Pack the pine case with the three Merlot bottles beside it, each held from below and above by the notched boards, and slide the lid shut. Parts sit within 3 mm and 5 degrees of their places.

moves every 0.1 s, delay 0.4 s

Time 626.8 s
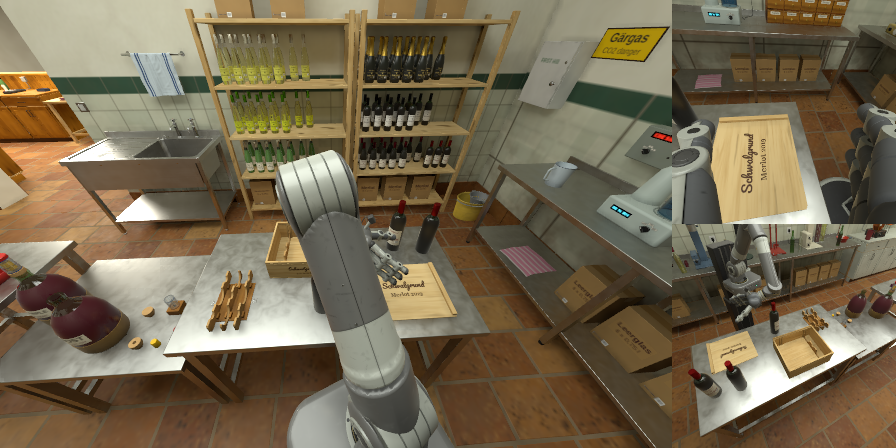C539 R550640383590542489490496401152t500408676i530590678m500590678r470590678e494541321

hold
B503500495
B511500482
B522499464
R501501503 B531499449
B536498441
R501500500 B538498436
B538498438
B534498445
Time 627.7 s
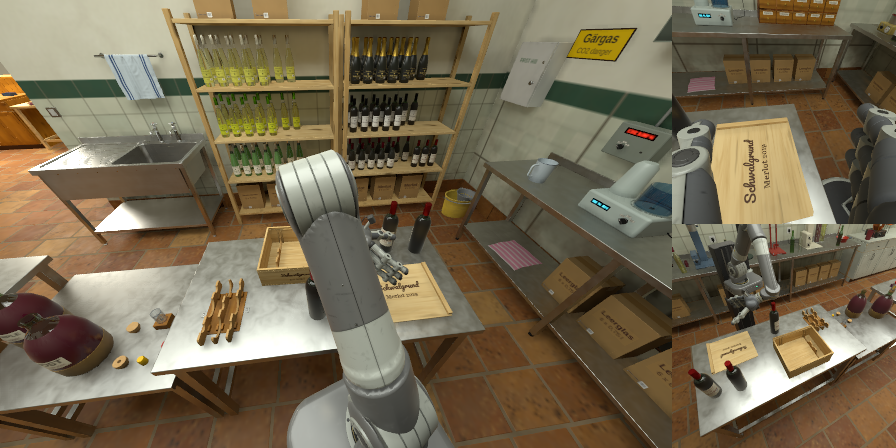C539 R550640383590542490490497401152t500408676i530590678m500590678r470590678e494541319

B527499456
B518499472
B507500488
R498499498
R499499498
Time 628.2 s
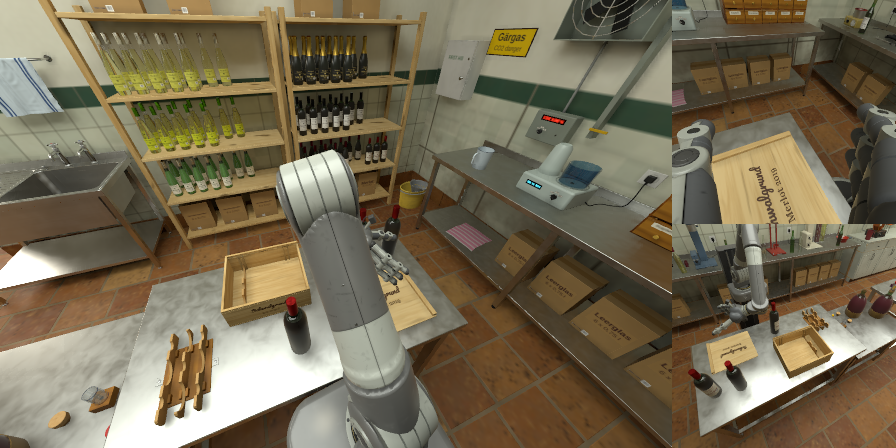C539 R550640383590542489490496401152t500408676i530590678m500590678r470590678e495541319

hold
hold
hold
hold
hold
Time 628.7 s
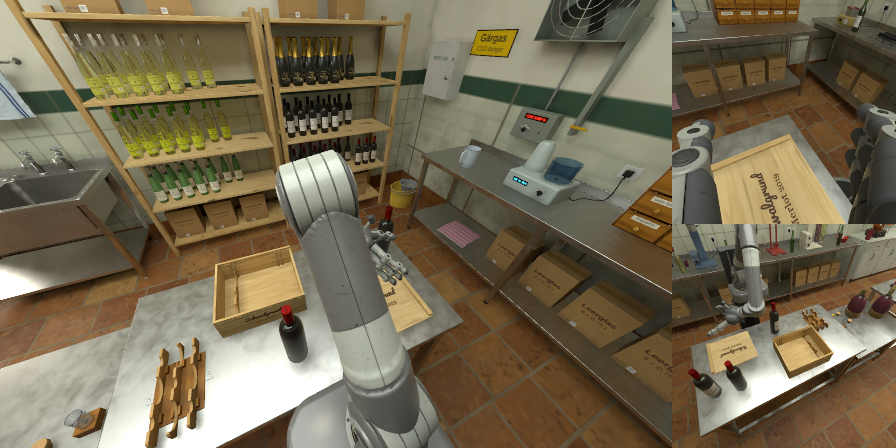C539 R550640383590542490490496401152t500408676i530590678m500590678r470590678e495541321

hold
R489498498507504503500t500508500i500492500m500492500r500492500
R477495495514507506500t500512500i500488500m500488500r500488500
R470493493517509508500i500489500m500489500r500489500
R468493493519510509500t500509499i500490499m500490499r500490499
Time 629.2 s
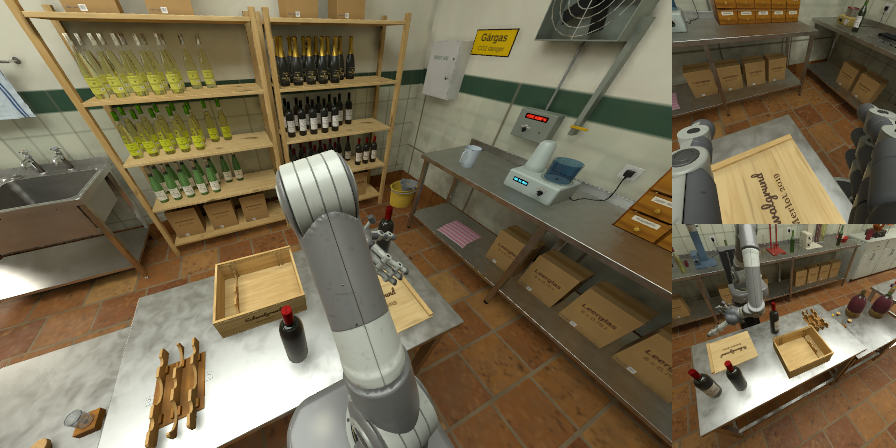C539 R550640383590542490490496401152t500408676i530590678m500590678r470590678e494541321

R465492493521511509500t500507499i500489499m500489499r500489499
R463492492522512510500t500507500i500489500m500489500r500489500
R461492491522513511500t500507500i500488500m500488500r500488500
R461492491522513511500t500507500i500488500m500488500r500488500
R462493491522513510500t500508500i500488500m500488500r500488500
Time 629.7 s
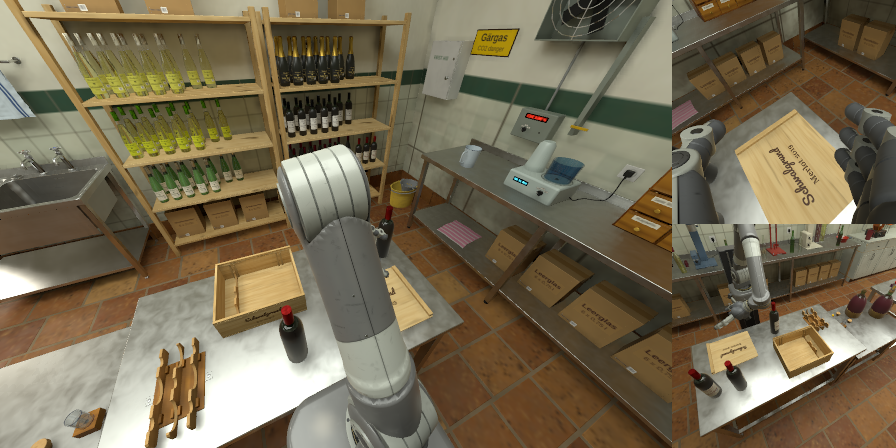C539 R535638380582556491474523406130t500421676i530574678m500574678r470574678e497536314

R463494490522514510500t500509499i500488500m500488500r500488500
R463496489521516510500t500509499i500488500m500488500r500488500
R463498489519518510500t500510500i500488500m500488500r500488500
R464501489517519509500t500510500i500488500m500488500r500488500
R465502487516520509500t500511500i500488500m500488500r500488500
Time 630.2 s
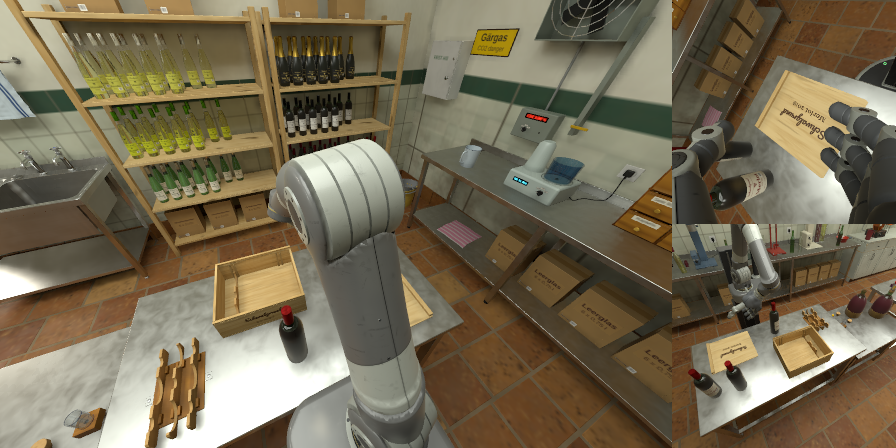C539 R511633375567574503443553437099t500433676i530555678m500555678r470555678e504529299

R465503486516521509500t500511500i500488500m500488500r500488500
R466503486516522509500t500512500i500488500m500488500r500488500
R466503486515522510500t500512500i500488500m500488500r500488500
R466504486515522510500t500512500i500488500m500488500r500488500
R466504485515523509500t500512500i500495500m500495500r500495500
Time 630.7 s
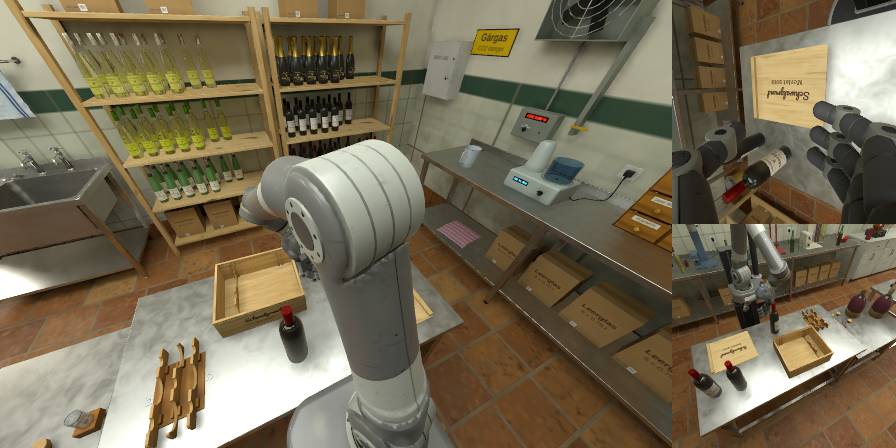C539 R493634369556582507420556478070t500445676i530539678m500539678r470539678e505528295

R465505485515523509500t500512500i500495500m500495500r500495500
R465507484514522510500t500512500
R466510481513523510500t500512500i500498500m500498500r500498500
R466513479512524509500t500503499i500497499m500497499r500497499
R465515479511524509500t500510497i500494498m500494498r500494498
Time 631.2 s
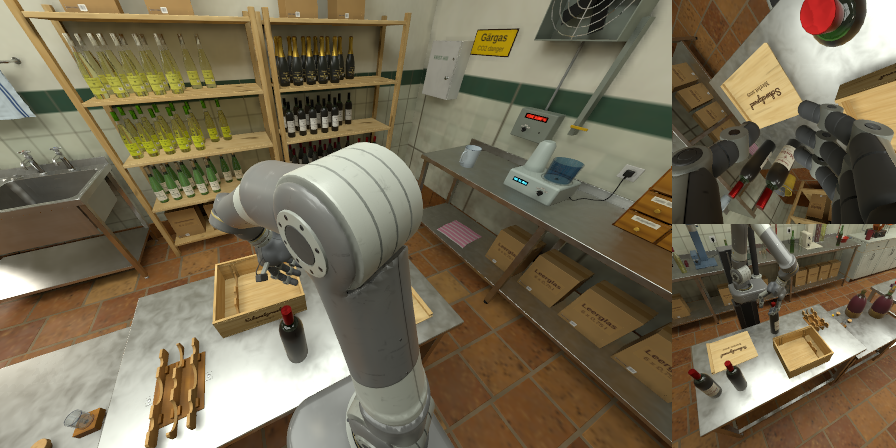C539 R473636361545589511414540531039t500461676i530524678m500524678r470524678e503528292

R464518477510524510500t500502500i500499500m500499500r500499500
R466519475510524511500t500510498i500497499m500497499r500497499
R466519475509524511500t500500501i500503501m500503501r500503501
R466520475509524510500t500503499i500499500m500499500r500499500
R465521475509524510500t500498501i500503501m500503501r500503501
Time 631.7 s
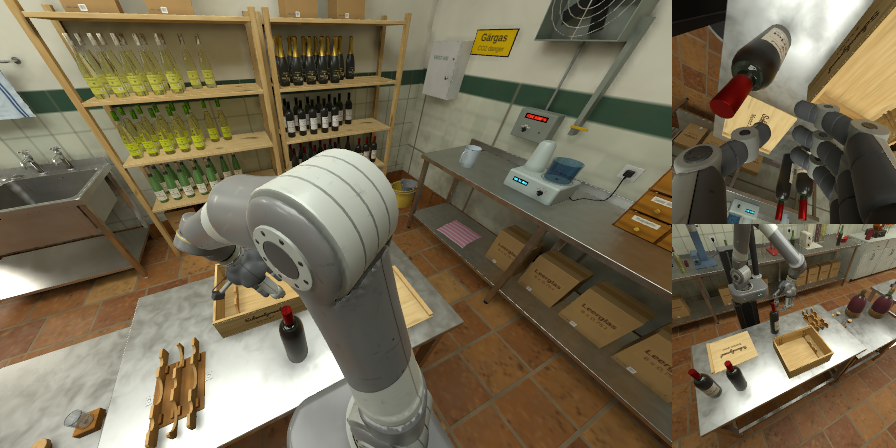C539 R451644348534593515436511576020t500475675i530518677m500518677r470518677e497529290

R466521474508524510500
R468521474508525510500e480507491
R470522475507525510500t500499501e479508490
R471523474505525510500e480509491
R473524475504526510500
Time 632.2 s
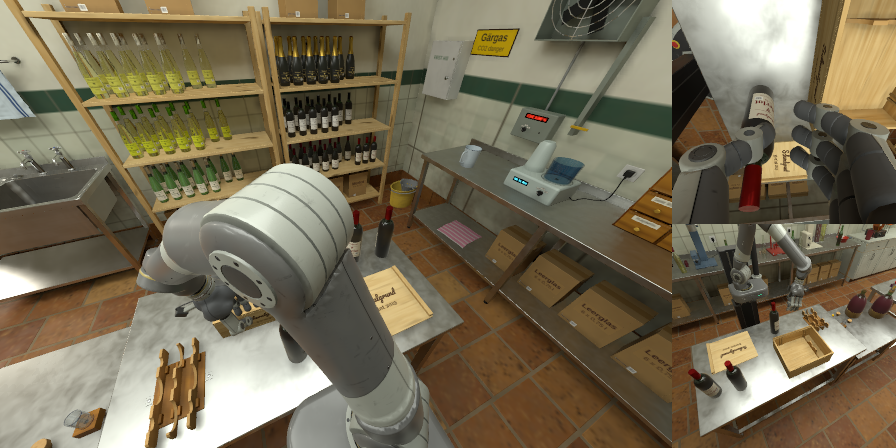C539 R433655336525595518473489596019t500478675i530520678m500520678r470520678e490531289

R474524475503526510500
R474525474503526511500
R474525474503526511500
R475525474503526510500
R475525473502526510500
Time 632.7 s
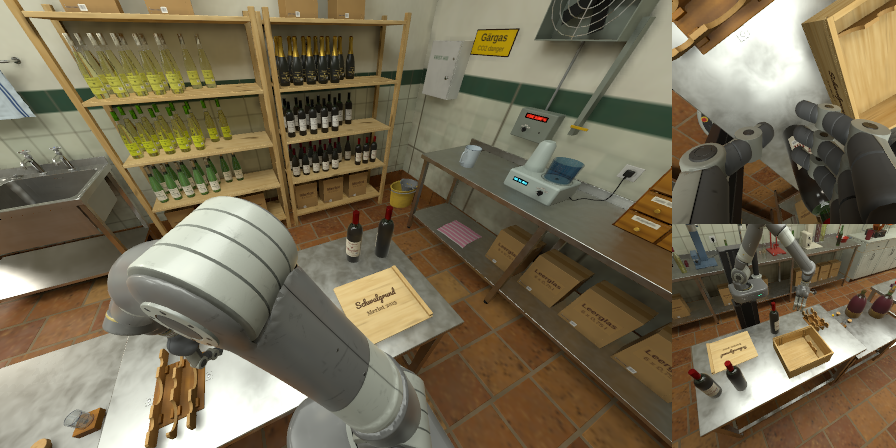C539 R415669320517597518530478593022t500476676i530521678m500521678r470521678e475538283

R476525474502525510500
R477523476503524509500
R479521478503522508500
R482518481502518508500
R486515485501515507500
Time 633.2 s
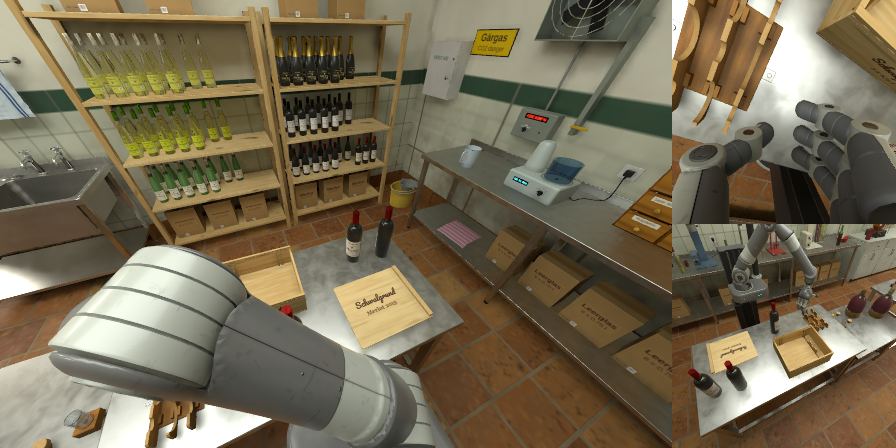C539 R402682306508598517571483569022t500476676i530521678m500521678r470521678e466544277

R492508491501509504500
hold
hold
hold
hold
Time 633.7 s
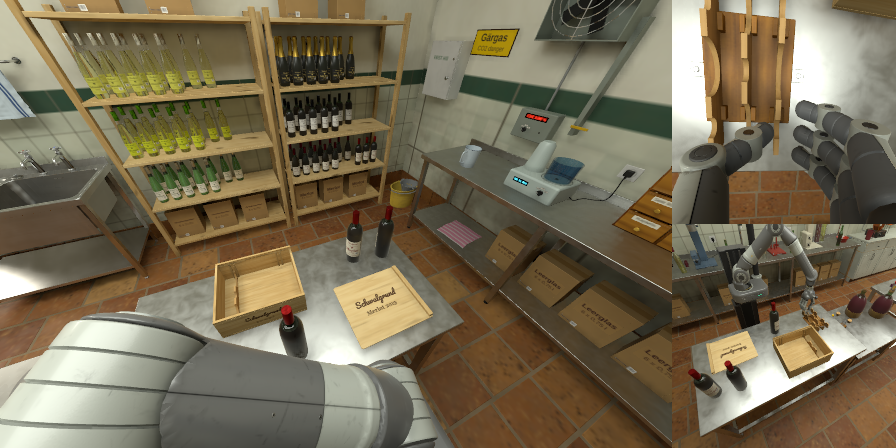C539 R391692296501598519592491538022t500476676i530521678m500521678r470521678e456553265

R500511500
R500523500499500500500
R500529500
R500528500
R501522500
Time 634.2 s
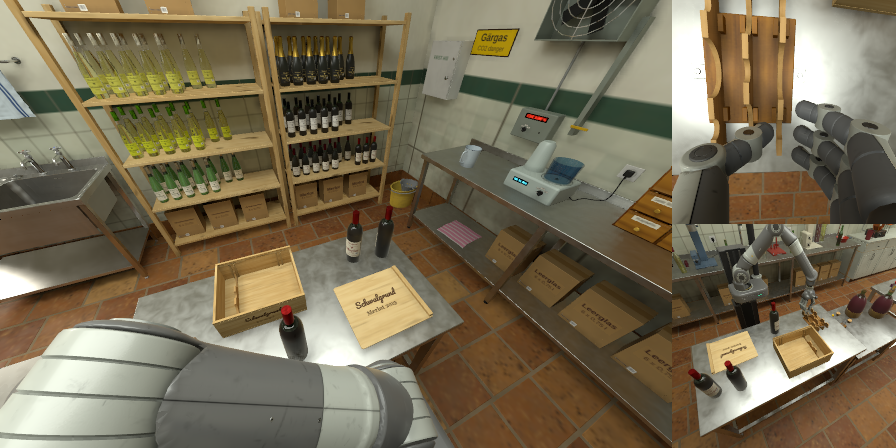C539 R391693296501598520592492538022t500476676i530521678m500521678r470521678e456553265

R501516500
R500509500
hold
hold
Rt500504500i500496500m500496500r500496500
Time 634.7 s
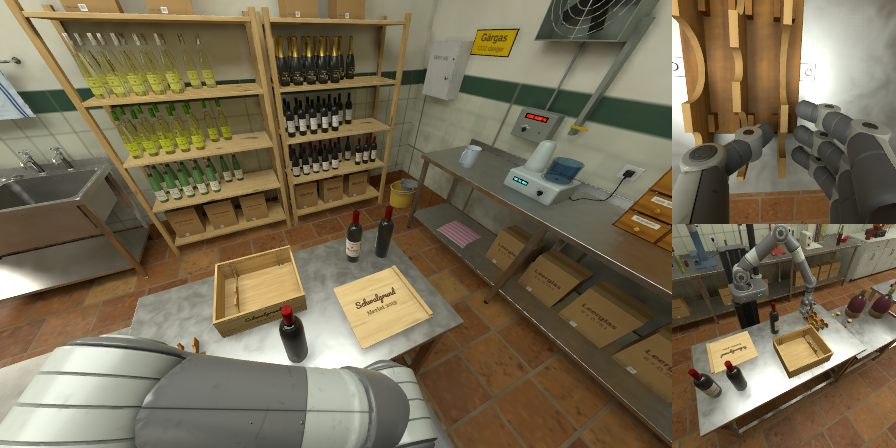C539 R391708296501598519592491538022t500476676i530521678m500521678r470521678e448561265

Rt500505500i500495500m500495500r500495500
Rt500505500i500495500m500495500r500495500
Rt500505500i500495500m500495500r500495500
Rt500505500i500495500m500495500r500495500
Rt500505500i500495500m500495500r500495500
Rt500505500i500495500m500495500r500495500
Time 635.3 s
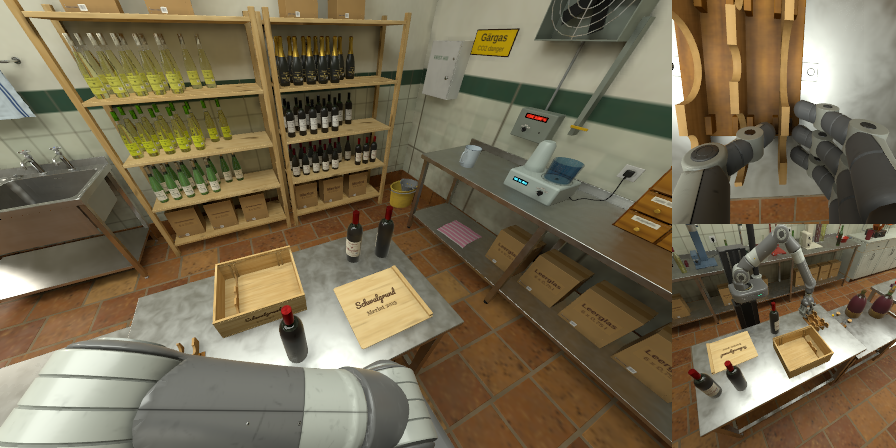C539 R391708296501598519592492538017t500479676i530518678m500518678r470518678e448562265

Rt500500499i500495500m500499500r500499500
Rt500503498i500499499m500499499r500499499
Rt500506497i500498498m500498498r500498498
Rt500509496i500498498m500497498r500496498
Ri500497499
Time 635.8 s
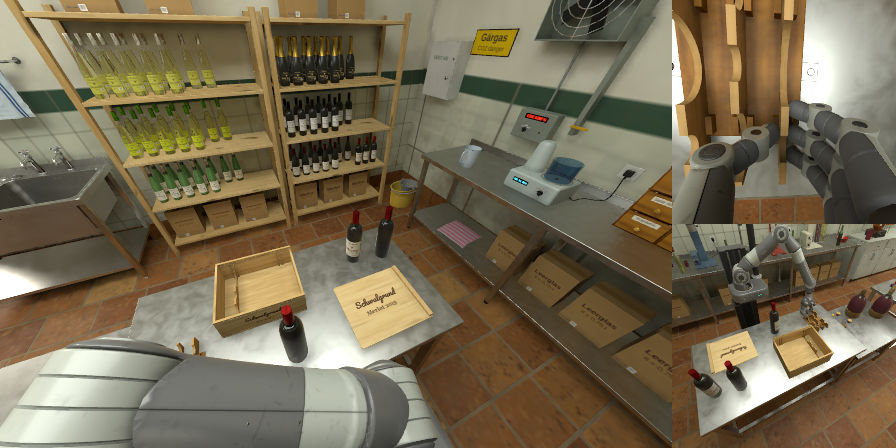C539 R391708296501598519592492538005t500484676i530512678m500512678r470512679e448562265

Rt500508497
Rt500507498i500496499m500496499
hold
R501497500
R501484500
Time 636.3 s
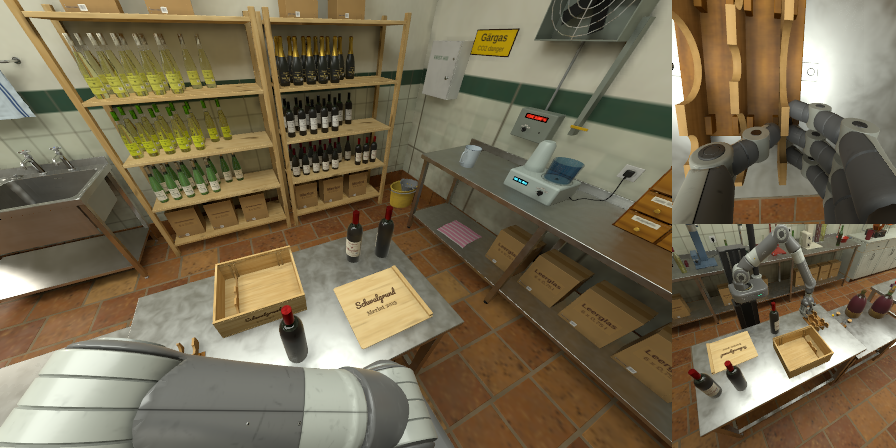C539 R391708296501598519592492538004t500485675i530512678m500512678r470512678e448562265

R501470502
R504462508500500501500
R507461515500500502500
R511460525500501503500
R516461534501502503500
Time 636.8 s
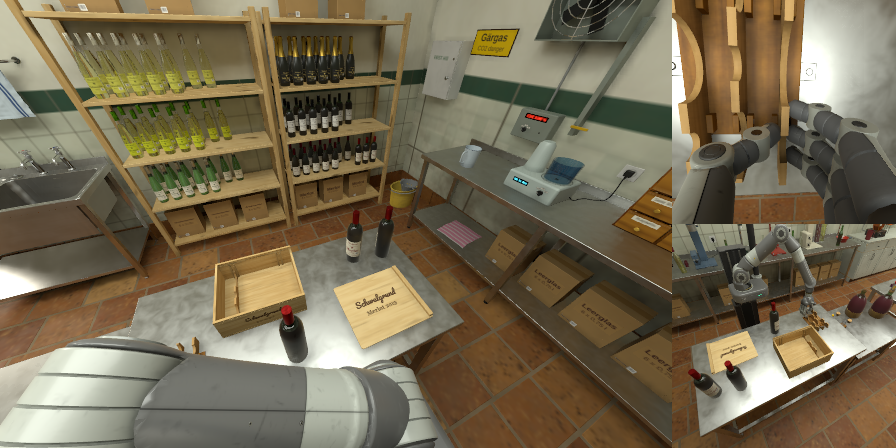C539 R392705296501598519592492538004t500485676i530512678m500512678r470512678e450560265

R521465545501502503500
R525469552501502502500
R528474557501503501500
R531479558502503501500
R534486559502503500500
